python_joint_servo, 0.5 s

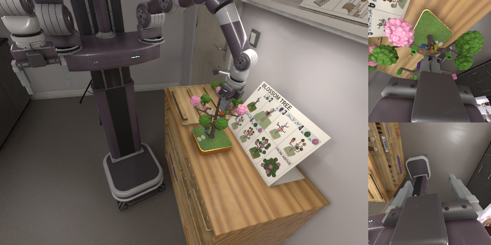R joints 15 -1 21 124 0 36 -15, 325 -256 386, 0 0 -100, 0 -100 0, 94. L joints 18 61 -2 79 -1 51 -5, 498 331 238, -17 -4 -98, 20 -98 0, 8. Torso joints 888. Base. Camera 972 -174 701, -64 42 -65, 50 86 6
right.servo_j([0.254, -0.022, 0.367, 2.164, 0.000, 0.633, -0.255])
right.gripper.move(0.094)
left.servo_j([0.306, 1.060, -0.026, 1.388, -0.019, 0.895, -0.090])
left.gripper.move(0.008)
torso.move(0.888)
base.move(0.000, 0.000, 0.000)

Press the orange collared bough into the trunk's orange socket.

right.servo_j([0.254, -0.021, 0.368, 2.165, 0.000, 0.630, -0.255])
left.servo_j([0.306, 1.060, -0.028, 1.384, -0.018, 0.903, -0.090])
left.gripper.move(0.023)
